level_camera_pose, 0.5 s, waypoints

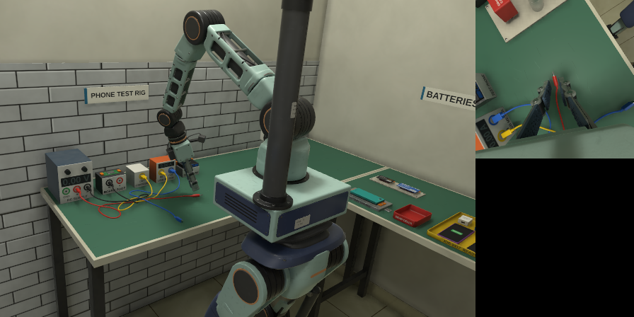R -116 600 1341, 31 94 14, 38 1 -92, 21. Base. Camera 657, 3 34 94, 100 -8 0
R471650585531594514538501408021 B500500500

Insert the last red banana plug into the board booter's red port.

R471658585531594514538501407021
